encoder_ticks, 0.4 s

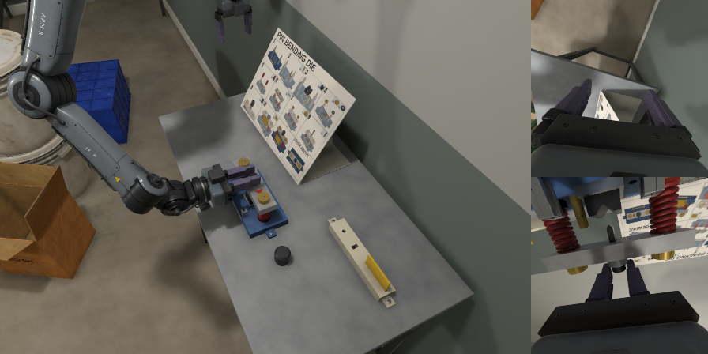R joints -34 18 19 79 -43 43 -6, 302 -353 129, 91 42 -6, -42 91 0, 28. L joints -37 -2 -2 138 -11 -101 -46, 220 220 213, 0 0 -100, 84 54 0, 94. Torso joints 668. Base. Camera 349 -947 818, -2 65 -76, 100 2 -1
1662,2248,2264,2942,1555,2533,1983,28,1627,2031,2028,3620,1927,894,1523,94,668,0,0,2048

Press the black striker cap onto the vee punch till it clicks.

1644,2240,2281,2982,1554,2515,1999,33,1626,2031,2028,3620,1927,894,1523,94,668,0,0,2048
